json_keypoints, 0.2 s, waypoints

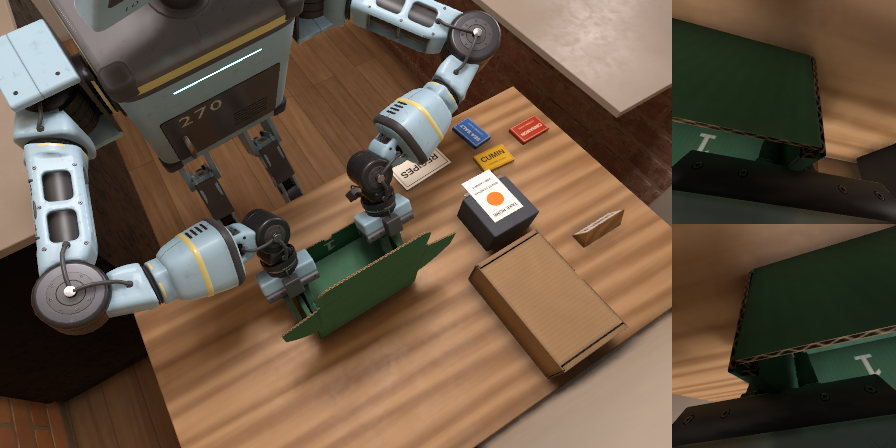R 483 -88 809, 51 -5 -86, 10 100 0, 25. L 492 143 808, 51 -4 -86, 7 100 -1, 13. Base. Camera 765 -144 1668, -42 23 -88, 57 82 -6
{"right": {"points": [421.4, -81.6, 911.6, 480.6, -110.5, 808.8, 485.1, -65.7, 808.7]}, "left": {"points": [431.4, 147.4, 910.8, 493.7, 159.0, 807.6, 491.3, 126.0, 807.7]}, "base": [0.0, 0.0, 0.000]}

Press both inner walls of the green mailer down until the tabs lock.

{"right": {"points": [419.3, -81.1, 918.1, 482.0, -112.1, 817.5, 486.9, -63.2, 817.5]}, "left": {"points": [429.9, 150.2, 896.5, 495.6, 162.5, 795.5, 493.3, 129.5, 795.4]}}
